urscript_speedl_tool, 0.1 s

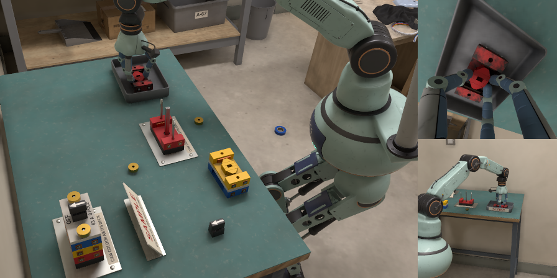R -163 766 1096, 0 100 0, -92 0 -39, 26, tips 0 -38 147, 10 7 148, -10 7 148. Camera 796, 6 68 74, 100 -9 0

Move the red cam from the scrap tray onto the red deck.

speedl(in_tool([-0.001, 0.000, -0.005, 0.00, 0.00, 0.00]), a=5)
rq_move(237)
set_thumb([0.000, 0.000, 0.000])
set_index([0.000, 0.000, 0.000])
set_middle([0.000, 0.000, 0.000])
